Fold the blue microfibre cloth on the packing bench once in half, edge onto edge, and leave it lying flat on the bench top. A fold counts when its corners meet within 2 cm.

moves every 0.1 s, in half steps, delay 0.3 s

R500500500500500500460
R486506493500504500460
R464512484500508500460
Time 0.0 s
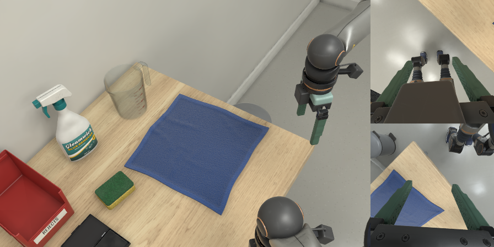C550 R557691398501600500517500402080e607643447 L524701317500600500483500599080e556644253

R442520474500512500460e452450476
R426526468500516500464e441430459
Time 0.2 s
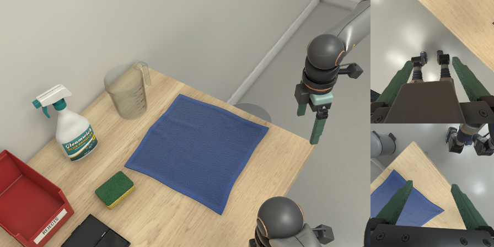C550 R555692398501600500516500401069e605643447 L524701317500600500483500599080e556644253

R417532463501520502500e429434451
R414536460499522503500e420446446
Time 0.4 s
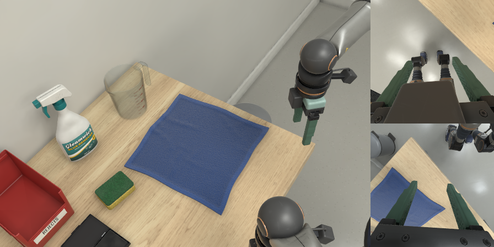C550 R551693396501600500513499401055e603642447 L524701317500600500483500599080e556644253

R411540459499524503500
R411542459499526503500
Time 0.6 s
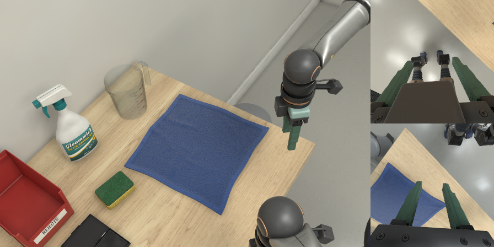C550 R541697391501600500505500400033e592630439 L524701317500600500483500599080e556644253

R414546460499528503500e411492446
R415550462499530503500e411520459
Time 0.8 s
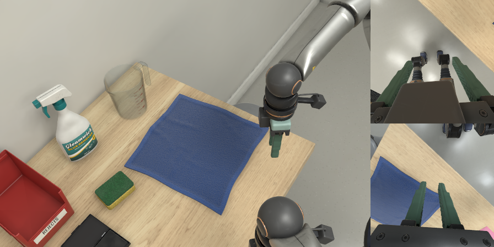C550 R531701387501600500496500400024e583625433 L524701317500600500483500599080e556644253

R420556464499532503500e414542471
R429560469499534503500e423550476
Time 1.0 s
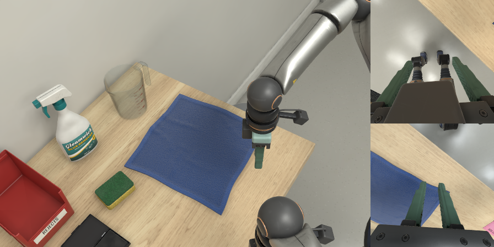C550 R522706382501600500485501401024e573624426 L524701317500600500483500599080e556644253

R440558475499532503500e439540473
R456552481499530503500
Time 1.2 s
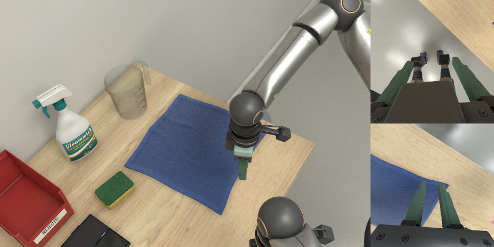C550 R513712378501600500474501403024e563628423 L524701317500600500483500599080e556644253

R470542487499524503500
R481530493501518502500e480516489
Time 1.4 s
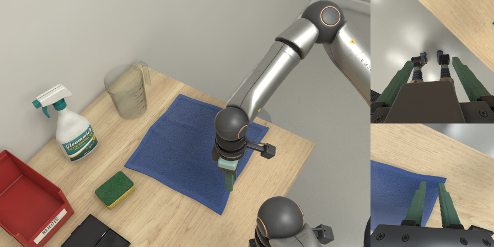C550 R508717376501600500465501406024e559631421 L524701317500600500483500599080e556644253

R490520498501512502500
hold
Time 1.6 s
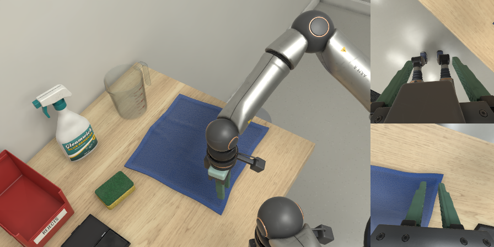C550 R504723374501600500455500411024e554634418 L524701317500600500483500599080e556645253

hold
hold
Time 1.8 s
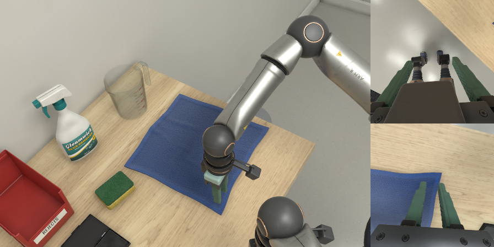C550 R502726373500600501449501414024e551636416 L524701317500600500483500599080e556644253

R500500500
R499502498
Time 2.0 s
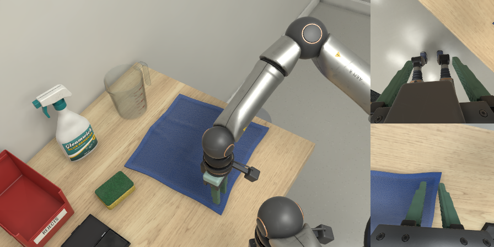C550 R502726373500600500449500414024e551636416 L524701317500600500483500599080e556644253

R499520498
R498542496497500499500
R498550496
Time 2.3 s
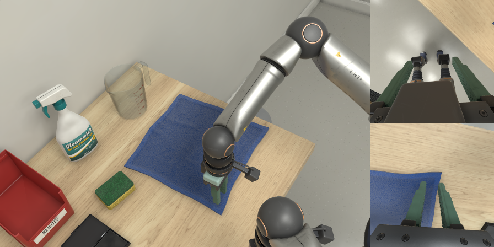C550 R502726373500600500449500414024e551636416 L524701317500600500483500599080e556644253

R497546499
R499536498
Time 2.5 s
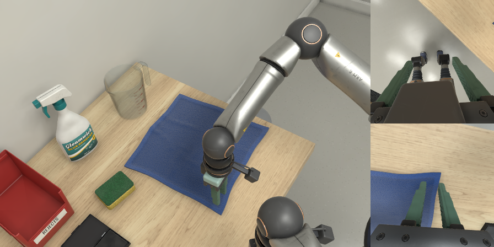C550 R502729373500600500449500414024e549638415 L524701317500600500483500599080e556644253

R499528498
R500518500
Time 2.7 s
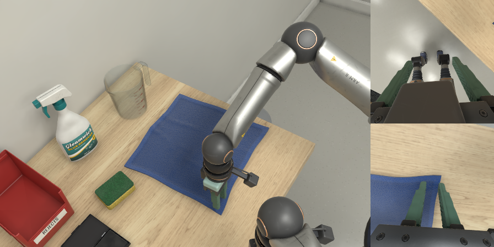C550 R502735373500600499449500414024e547640415 L524701317500600500483500599080e556644253

R500512500
R500512500
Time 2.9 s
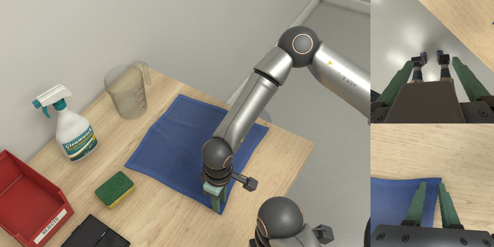C550 R502738372500600499449500414024e546642414 L524701317500600500483500599080e556644253

R500508500
hold
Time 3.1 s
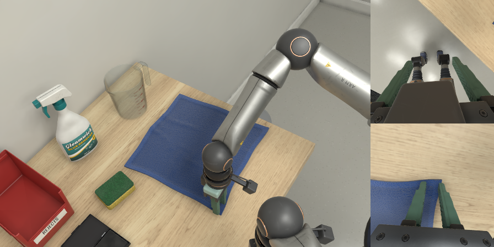C550 R502739372500600499449500414024e546642414 L524701317500600500483500599080e556644253

hold
hold
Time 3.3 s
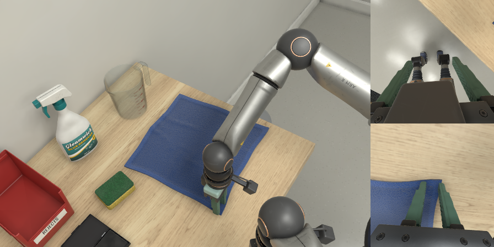C550 R502740372500600500449500414024e546642414 L524701317500600500483500599080e556644253

R500508500500498500497
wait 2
R500508500500500500497
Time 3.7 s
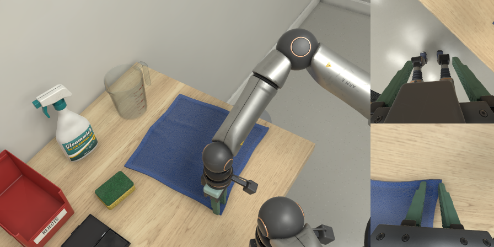C550 R502740372500600500449500414024e546642414 L524701317500600500483500599080e556644253

hold
R500508500500500500497
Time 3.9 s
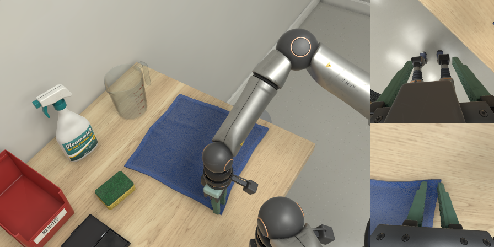C550 R502740372500600500449500414021e546642413 L524701317500600500483500599080e556644253

hold
R501508502497500499497
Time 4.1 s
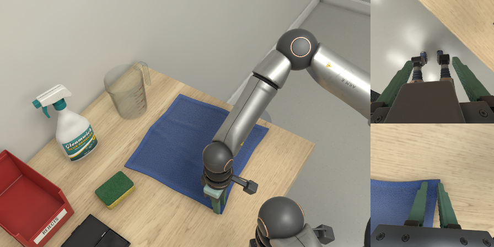C550 R502740372500600500449500414018e546642413 L524701317500600500483500599080e556644253

hold
R502508499500500500497
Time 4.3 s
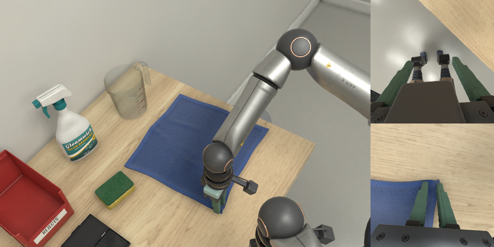C550 R502740372500600500449500414016e546642413 L524701317500600500483500599080e556644253

R502508499
R502508499499500498497
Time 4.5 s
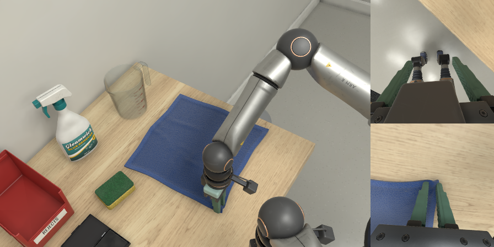C550 R502739372500600499449499414014e546642414 L524701317500600500483500599080e556644253

R503508501499500498500
R501508502500500500497
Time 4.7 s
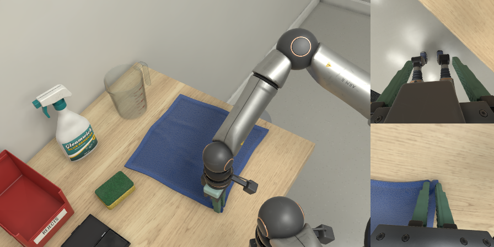C550 R502740372499600500449500414011e546642413 L524701317500600500483500599080e556644253

hold
hold
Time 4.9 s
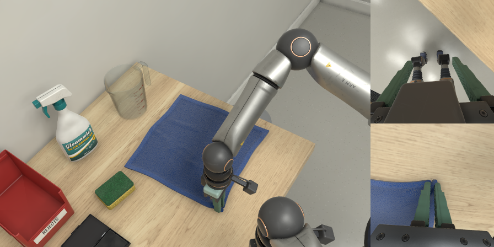C550 R502739372500600500449500414007e546642414 L524701317500600500483500599080e556644253

R503504503
R506494508
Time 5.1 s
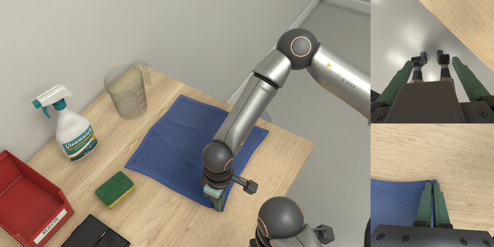C550 R502739372499600500449499414003e546642414 L524701317500600500483500599080e556644253

R512480517501498497508
R516462526
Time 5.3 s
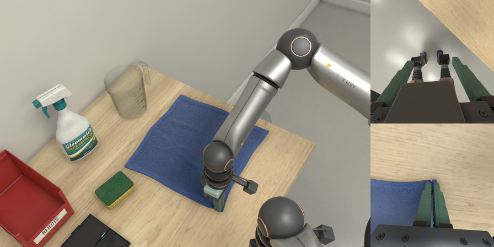C550 R502739372499600500449499414003e546642414 L524701317500600500483500599080e556644253

R521448537500500496500
R530442550501502493500
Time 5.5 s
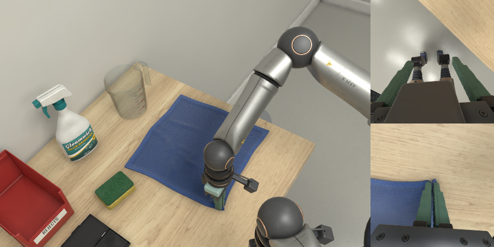C550 R503738374500600500450500414004e548641415 L524701317500600500483500599080e556644253

R536444560501500493500
R541452565501500493500
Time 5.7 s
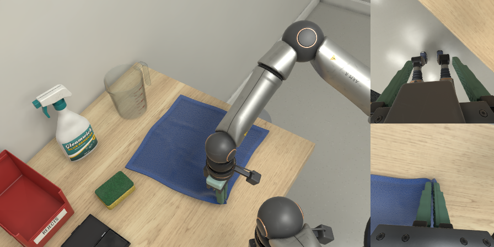C550 R504734377500600500450500414004e550639417 L524701317500600500483500599080e556644253

R538462564501500493500
R532472556501500493500
